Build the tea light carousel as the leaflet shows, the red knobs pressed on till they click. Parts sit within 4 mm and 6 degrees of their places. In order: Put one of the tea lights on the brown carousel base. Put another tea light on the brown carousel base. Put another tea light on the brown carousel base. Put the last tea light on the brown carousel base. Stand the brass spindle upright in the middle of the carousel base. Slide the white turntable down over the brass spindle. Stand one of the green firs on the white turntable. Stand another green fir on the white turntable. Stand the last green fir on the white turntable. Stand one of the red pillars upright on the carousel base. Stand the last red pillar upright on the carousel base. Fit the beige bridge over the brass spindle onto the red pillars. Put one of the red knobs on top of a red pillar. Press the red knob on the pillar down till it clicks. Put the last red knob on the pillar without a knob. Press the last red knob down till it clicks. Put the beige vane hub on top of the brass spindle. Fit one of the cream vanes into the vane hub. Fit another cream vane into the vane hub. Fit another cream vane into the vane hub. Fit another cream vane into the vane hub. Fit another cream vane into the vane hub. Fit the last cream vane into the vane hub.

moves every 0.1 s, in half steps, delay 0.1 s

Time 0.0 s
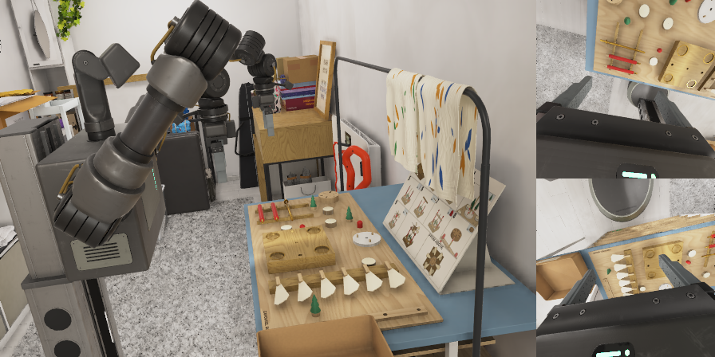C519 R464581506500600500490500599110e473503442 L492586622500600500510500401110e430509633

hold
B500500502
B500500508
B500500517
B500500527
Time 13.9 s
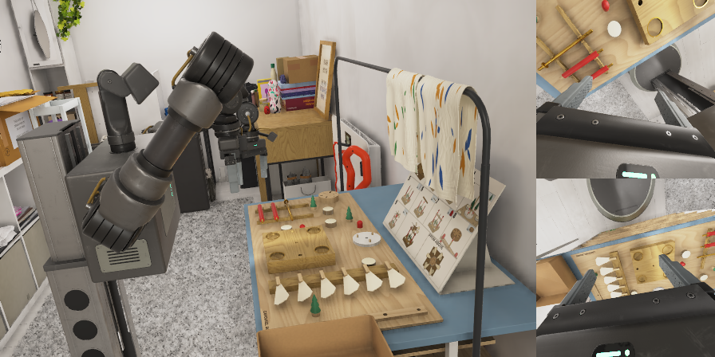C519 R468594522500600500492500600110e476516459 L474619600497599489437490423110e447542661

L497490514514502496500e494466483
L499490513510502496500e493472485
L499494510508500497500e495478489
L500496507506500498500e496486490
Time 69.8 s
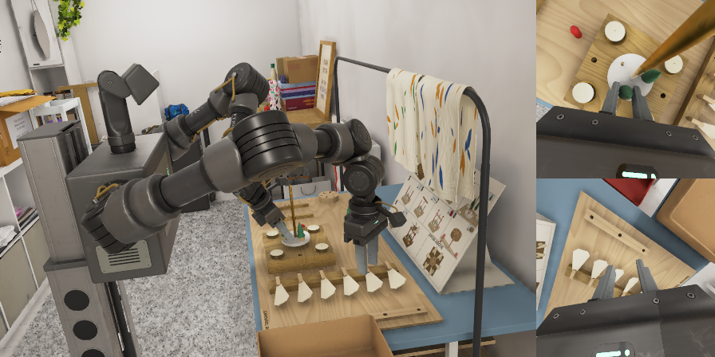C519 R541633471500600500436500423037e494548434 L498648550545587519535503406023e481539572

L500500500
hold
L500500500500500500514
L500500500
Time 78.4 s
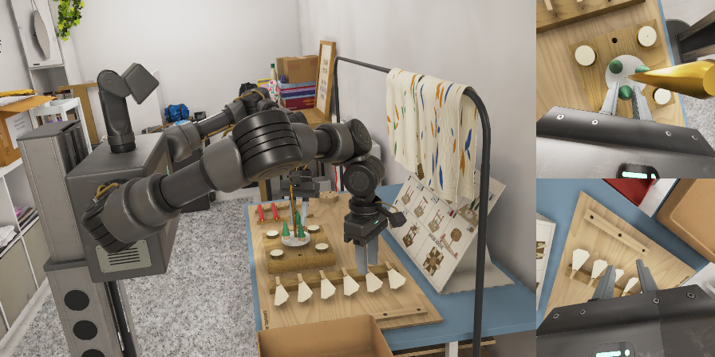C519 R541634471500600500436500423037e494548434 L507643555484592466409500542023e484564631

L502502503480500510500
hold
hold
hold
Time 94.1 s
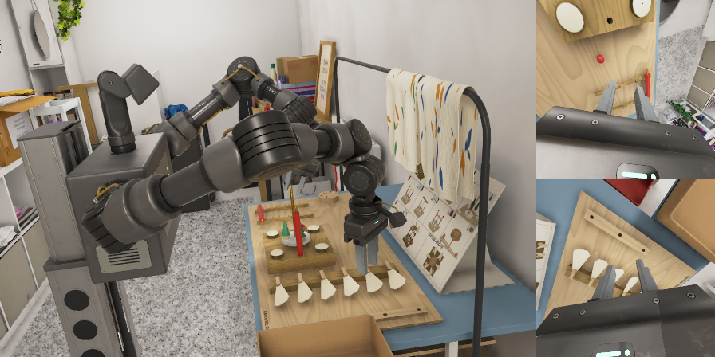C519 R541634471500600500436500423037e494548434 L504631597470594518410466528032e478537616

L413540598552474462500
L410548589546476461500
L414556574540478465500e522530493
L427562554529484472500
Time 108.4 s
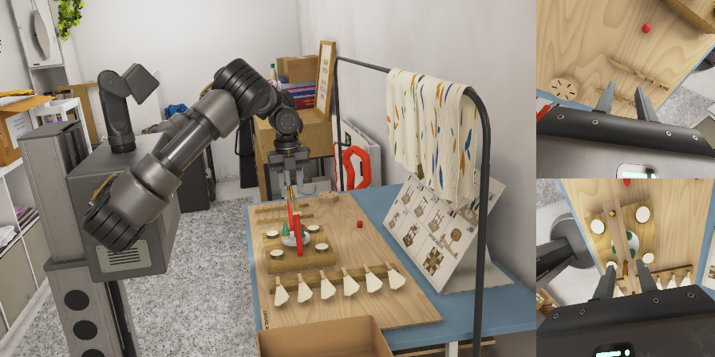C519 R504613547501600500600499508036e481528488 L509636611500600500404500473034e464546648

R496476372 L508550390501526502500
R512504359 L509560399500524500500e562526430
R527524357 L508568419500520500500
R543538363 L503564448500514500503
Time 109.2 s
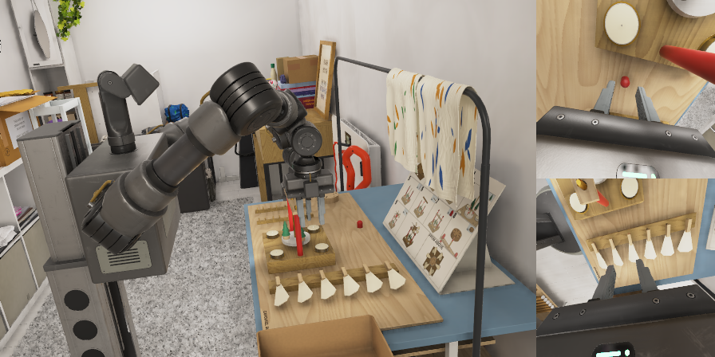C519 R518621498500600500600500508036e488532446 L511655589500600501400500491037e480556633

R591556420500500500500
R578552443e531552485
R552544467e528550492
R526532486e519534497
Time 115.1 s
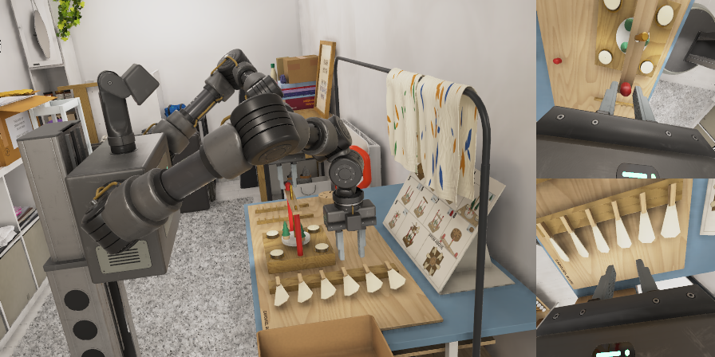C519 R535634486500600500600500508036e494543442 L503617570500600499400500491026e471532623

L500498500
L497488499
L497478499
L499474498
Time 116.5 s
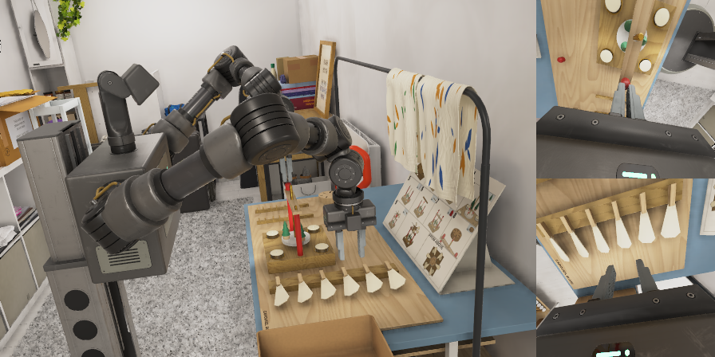C519 R535634486500600500600500508036e494543442 L503612570500600499400500491000e469529622

hold
L500504500
L500510500
L500516500
L500516500
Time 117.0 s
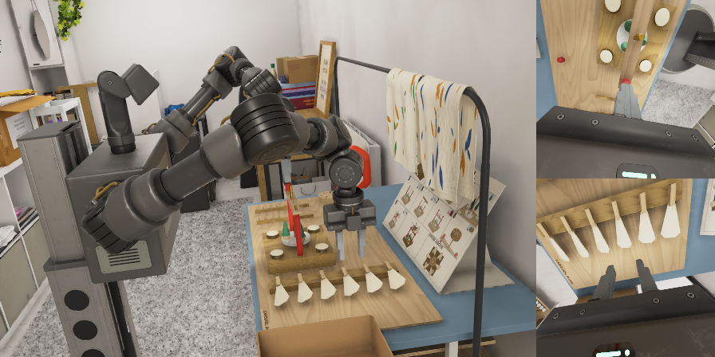C519 R535634486500600500600500508036e494543442 L503613570500600499400500491000e470530622

L498518501
L499520503
hold
hold
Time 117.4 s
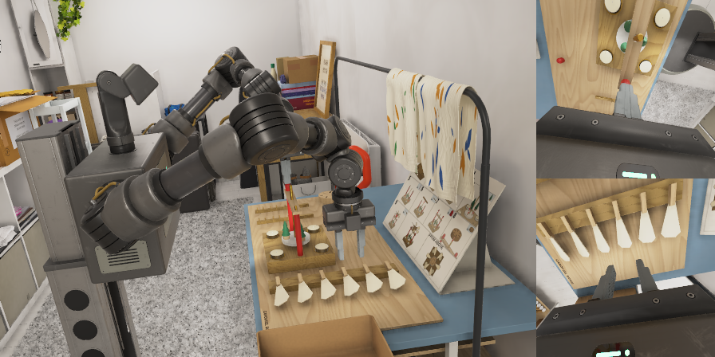C519 R534633485500600500600500508036e494543442 L502614570501600499400500491000e470530623

L501510502
L501502502
L501496502e495490496
L501492502
hold
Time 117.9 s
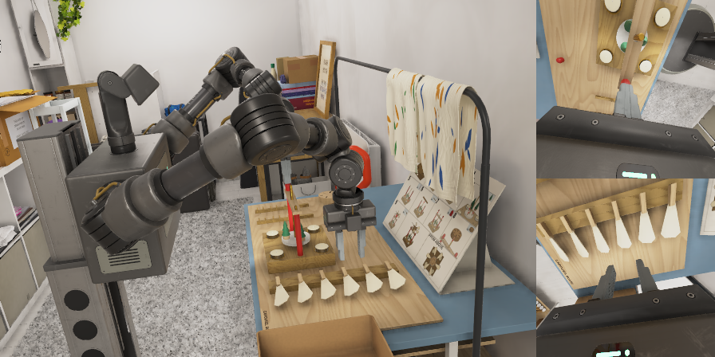C519 R535634486500600500600500508036e494543442 L503613570500600499400500491000e469529622

hold
L500498500
hold
hold
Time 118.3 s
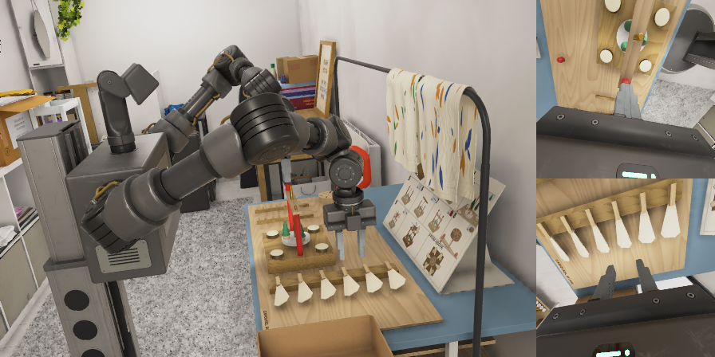C519 R535634486500600500600500508036e494543442 L503613570500600499400500491000e469528622

L504482502500496500500
L517470504500490500510
L551480513500472500508
L585506522501454502519
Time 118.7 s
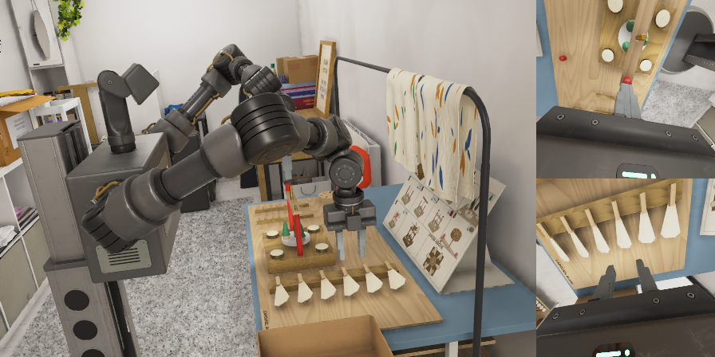C519 R535634486500600500600500508036e494543442 L505609571500600499401500487000e469527621

L609536530501440502500
L618554532502438499524
L615568531502438499500e554560458
L609574530502440499515
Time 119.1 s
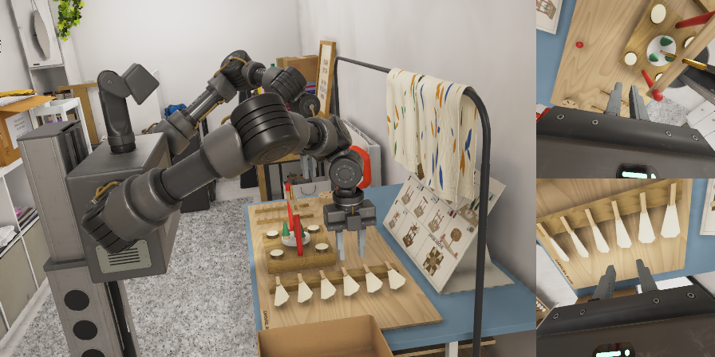C519 R535634486500600500600500508036e494543442 L525616576499600499413499451028e478537614

L605582528502442499500
L603590527501444497500
L595598527501448497500
L584602524501454497500
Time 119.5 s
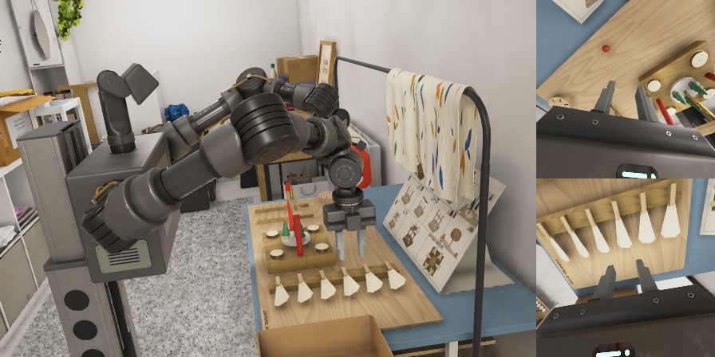C519 R535634485500600500600500508036e494543442 L545631582499600499438499422036e489553603

L566602517502464499500
L547594510502474499500
L528574506
L512550504501494497500
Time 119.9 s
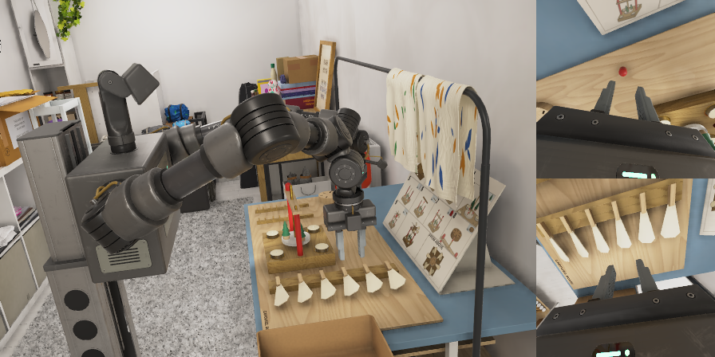C519 R535634485500600500600500508036e494543442 L557650585499600500457499410036e495572592

L504526502
hold
hold
hold
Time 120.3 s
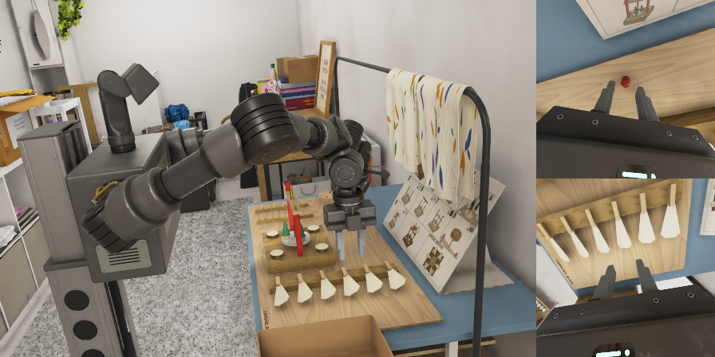C519 R535634486500600500600500508036e494543442 L557655586500600500458500409036e495574593

hold
L500514500
L500528500
L499538498
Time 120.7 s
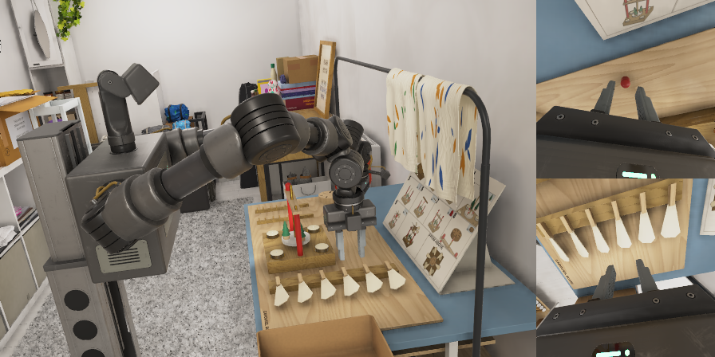C519 R535634486500600500600500508036e494543442 L557656585500600500458500409036e495576593

L500534500e500514504
L500522500
hold
hold
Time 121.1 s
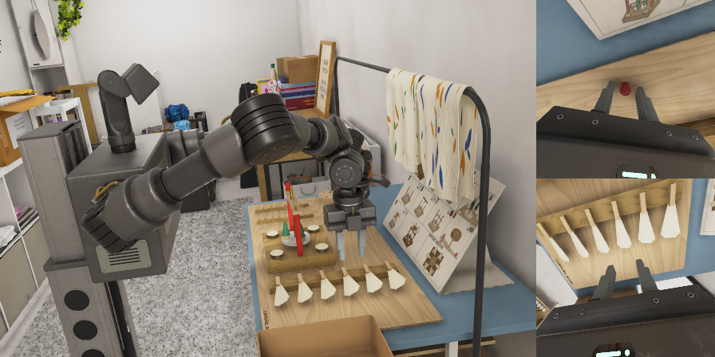C519 R535634486500600500600500508036e494543442 L558662585500600500458500409036e495578593

L500498500500500500472
hold
hold
hold
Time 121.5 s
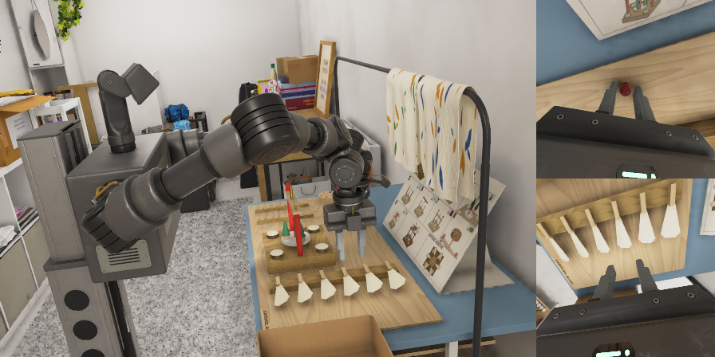C519 R535634486500600500600500508036e494543442 L558662585500600500458500409018e495578593

hold
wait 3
L497480499
L495456496500502500500
L482426483500510500500
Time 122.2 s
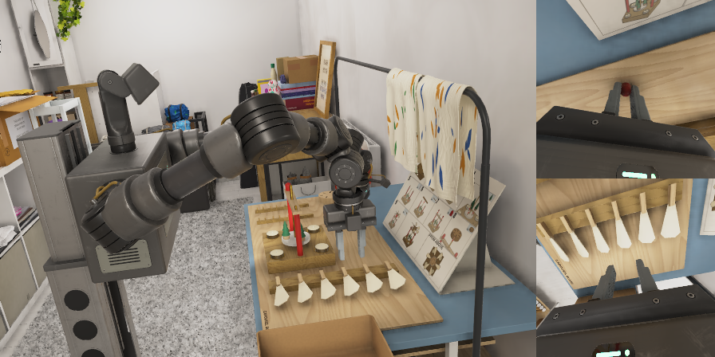C519 R535634486500600500600500508036e494543442 L558660585500600500458500409017e495575594

L466410465500520500500
L448402448500530500500
L435404435501536502500
L424412425501542502500
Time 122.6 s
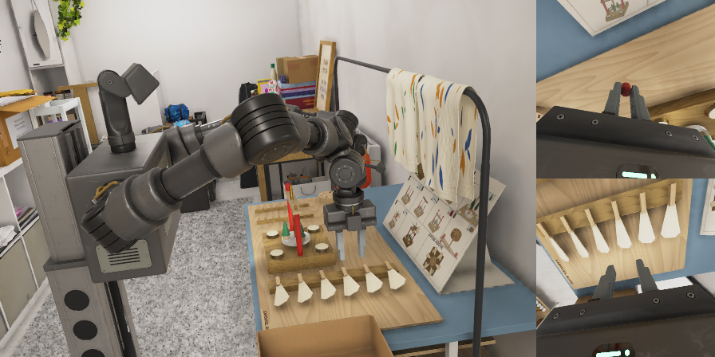C519 R535634486500600500600500508036e494543442 L551643578501600500445500416017e491559599

L419422419499546503500e469420503
L416428416499548503500
L415432415499548503500
L413434413498548501500e465430475
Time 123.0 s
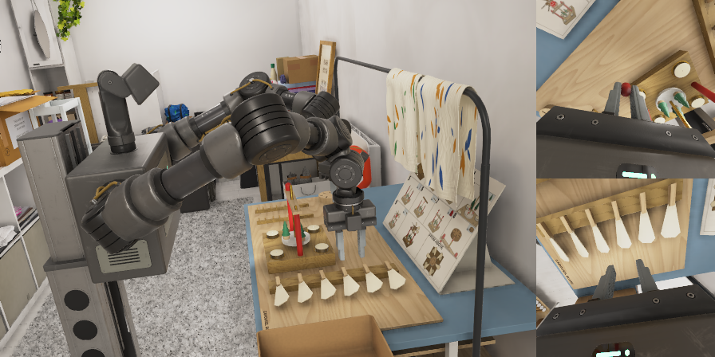C519 R535634486500600500600500508036e494543442 L535628562500600501423501437017e485544599

L412438411499550503500e461428465
L410444411499552503500e462436460
L410450408499552503500e466448458
L417460415498548501500
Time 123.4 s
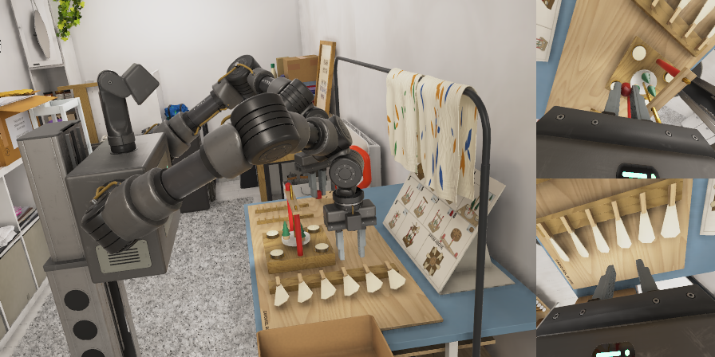C519 R535634485500600500600500508036e494543442 L519616545500600500406500466017e478532592

L427470426499540503500
L449490450499528503500
L472506471498516501500
L490512488
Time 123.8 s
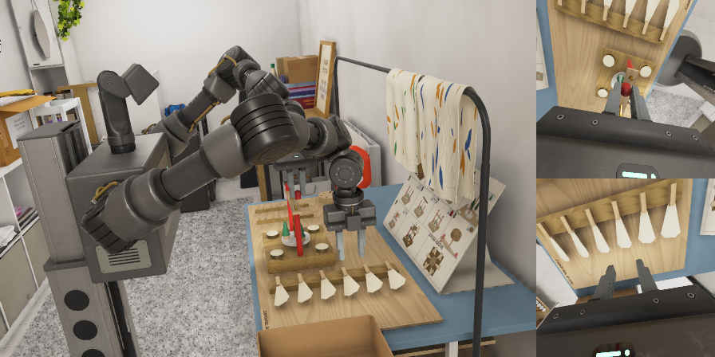C519 R534634485500600500600500508036e494543442 L506611532499600500401499489017e476528586

L498508497500502500500
hold
hold
hold
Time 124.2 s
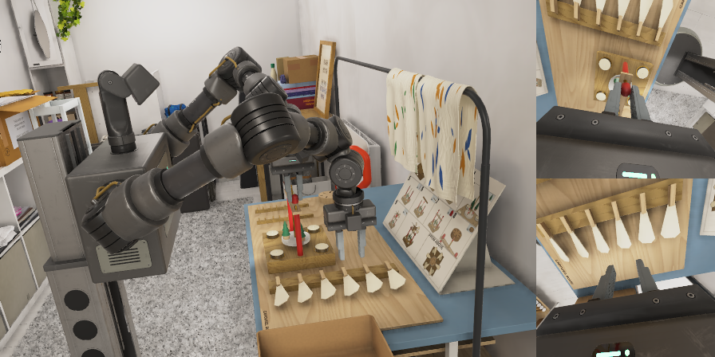C519 R535634486500600500600500508036e494543442 L506613531499600500400499491017e476529586

L500502500
L500506500499500503500
L500510500
L500512500
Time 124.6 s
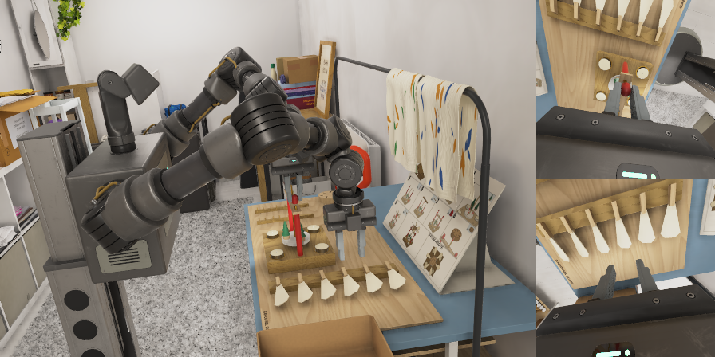C519 R535634486500600500600500508036e494543442 L506613531498600500400498491017e476529586

L500512500
L500512500
L500512500
L500512500
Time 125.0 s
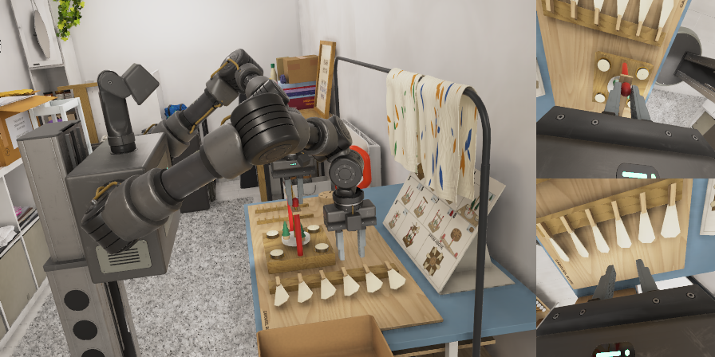C519 R535634486500600500600500508036e494543442 L506616531498600500400498491017e478531586

L500510500
hold
hold
hold
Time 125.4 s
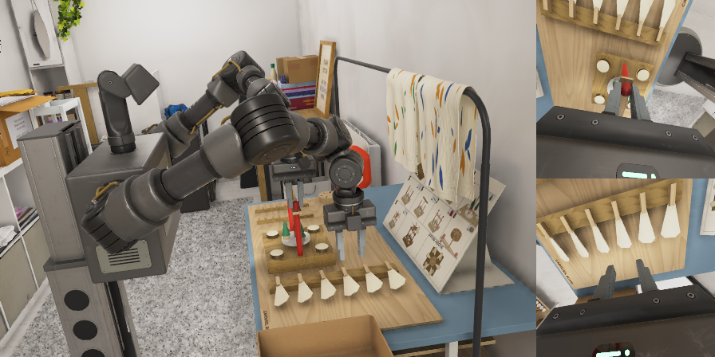C519 R535634486500600500600500508036e494543442 L506617531498600500400498491017e478532586

L498498501500500500510
L501500502500500500509
L501500502
L500500500
hold
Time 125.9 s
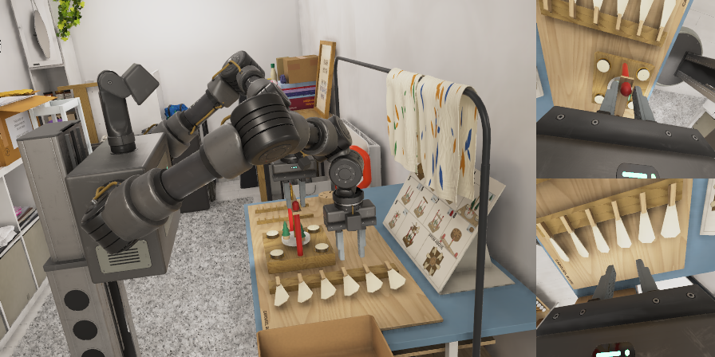C519 R535634486500600500600500508036e494543442 L506617531498600500400498491026e478532586

L498488501
L498480501
L498474501
L498476501
hold
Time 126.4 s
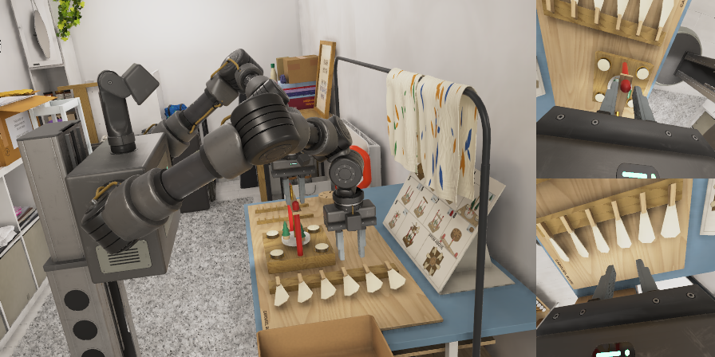C519 R535634486500600500600500508036e494543442 L506614532498600500400498491026e476529586

L500494500
hold
L500500500500500500474
hold
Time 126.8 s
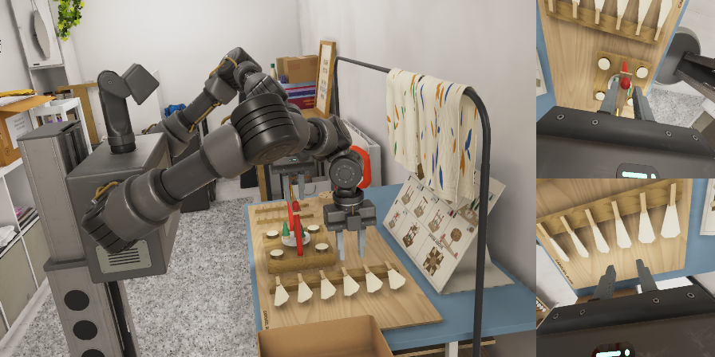C519 R535634486500600500600500508036e494543442 L506612532498600500400498491021e476529586

hold
hold
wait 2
L500502500
L500506500
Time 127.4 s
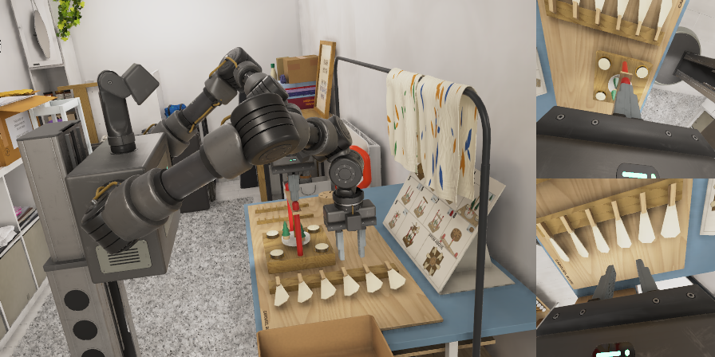C519 R535634486500600500600500508036e494543442 L506612532498600500400498491000e476529586

L500512500
L500514500
L498516501
L498520501
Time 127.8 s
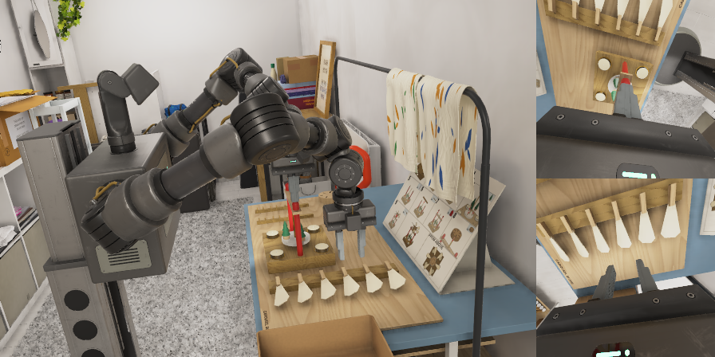C519 R534633486500600500600500508036e494543442 L506613532498600500400498491000e477530586

L500522500
hold
L501514502
L501506502
L501500502
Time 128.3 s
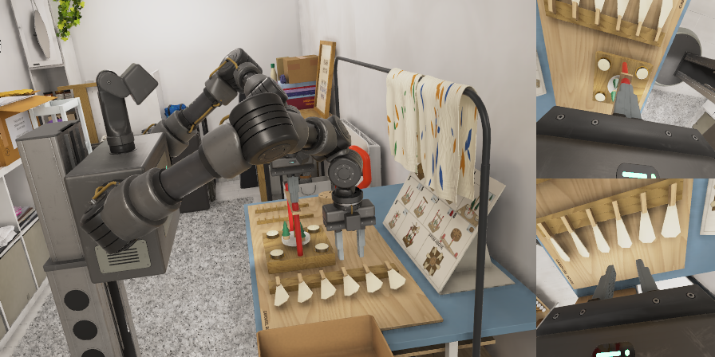C519 R534633486500600500600500508036e494543442 L506614531499600500400499491000e477530586

L500494500
L500492500
hold
hold
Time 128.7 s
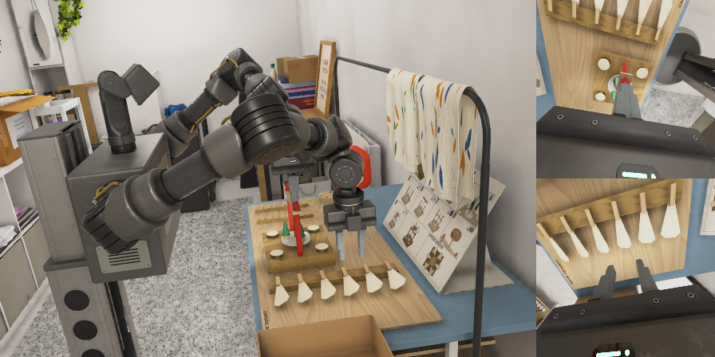C519 R535634485500600500600500508036e494543442 L506613532498600500400498491000e476529586

hold
L499478503e486482497
L502456511500496500500
L513440542500486500500
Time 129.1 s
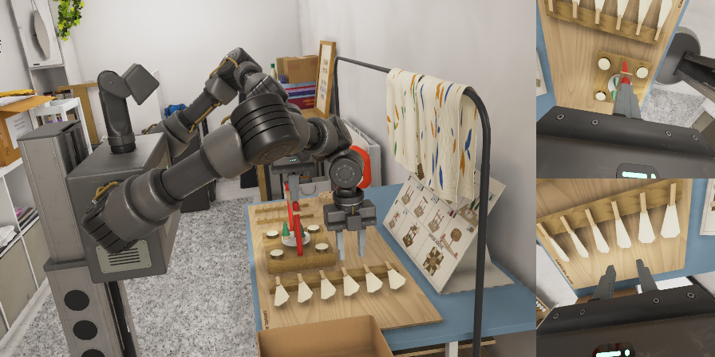C519 R535634486500600500600500508036e494543442 L506610532498600500400498491000e474526586

L523446580500476500513
L534470613500466500500
L541500631502460499527
L541526635502456499500e503518593
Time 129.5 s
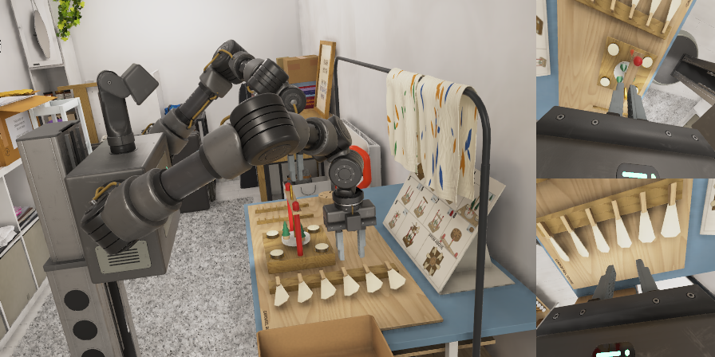C519 R535634485500600500600500508036e494543442 L510602545498600500403498477013e472524595

L539538632502458499518e503524590
L538546630500458500500e504532588
L537552628502460499519e505538582
L540558629502458499500e505542578
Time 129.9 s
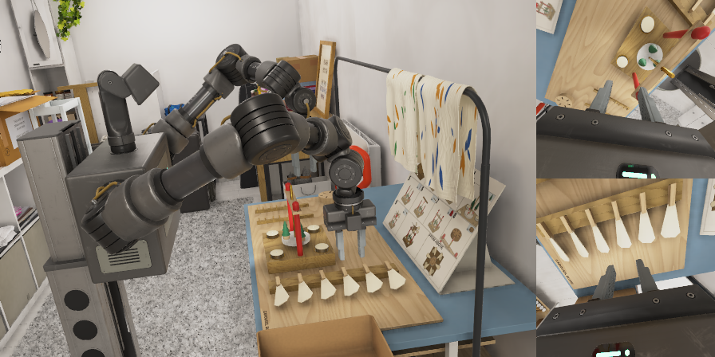C519 R535634485500600500600500508036e494543442 L518609574499600500415499447052e472530618

L538558626502460499517e505544571
L539560624500460500500e503548564
L538564626502462499512e503550560
L537566621502462499500e505552552
